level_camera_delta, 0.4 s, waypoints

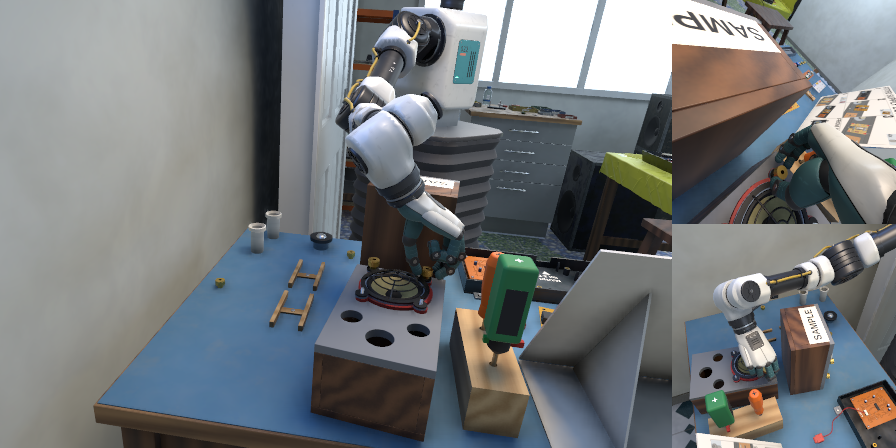R 167 320 651, 0 100 1, 99 0 11, 19, tips 17 32 124, 24 66 125, 6 66 125, -10 40 66, -22 39 59. Base. Camera 456, 2 36 93, 100 -7 0

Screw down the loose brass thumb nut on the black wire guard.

R498501500500500500507t493493500i500501500m500500500r500500501l500500499
